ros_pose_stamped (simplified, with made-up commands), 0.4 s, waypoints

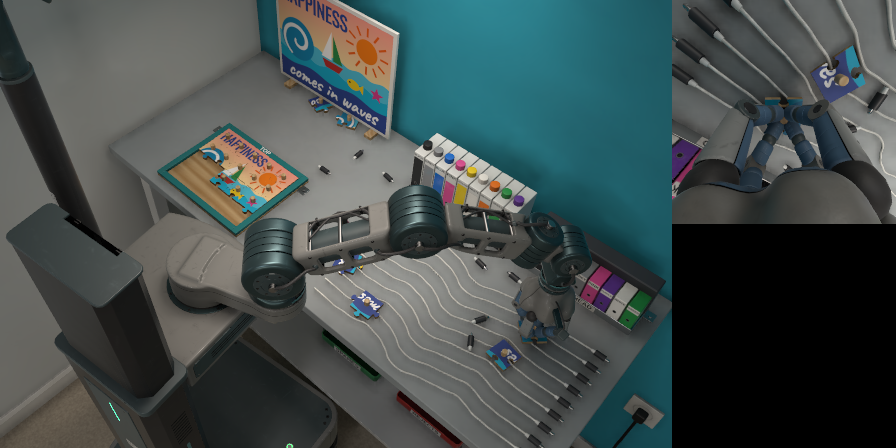R 415 -575 29, 0 0 -100, 13 99 0, 7, tips 0 -13 157, 12 0 157, 0 13 157, -13 0 157. Base. Camera -429 -682 1270, 51 37 -77, 60 -80 1
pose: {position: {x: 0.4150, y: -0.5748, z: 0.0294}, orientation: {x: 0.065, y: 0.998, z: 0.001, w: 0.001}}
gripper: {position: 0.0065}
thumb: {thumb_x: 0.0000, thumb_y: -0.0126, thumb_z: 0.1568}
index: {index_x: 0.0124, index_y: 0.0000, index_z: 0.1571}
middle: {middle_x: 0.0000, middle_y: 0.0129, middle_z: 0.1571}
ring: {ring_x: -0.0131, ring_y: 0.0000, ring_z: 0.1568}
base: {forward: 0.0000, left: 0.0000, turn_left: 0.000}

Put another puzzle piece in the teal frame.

pose: {position: {x: 0.4133, y: -0.5449, z: 0.0647}, orientation: {x: 0.078, y: 0.997, z: 0.000, w: 0.001}}
gripper: {position: 0.0000}
thumb: {thumb_x: 0.0000, thumb_y: -0.0037, thumb_z: 0.1521}
index: {index_x: -0.0023, index_y: 0.0000, index_z: 0.1490}
middle: {middle_x: 0.0000, middle_y: -0.0019, middle_z: 0.1491}
ring: {ring_x: 0.0009, ring_y: 0.0000, ring_z: 0.1489}
base: {forward: 0.0001, left: 0.0000, turn_left: 0.000}
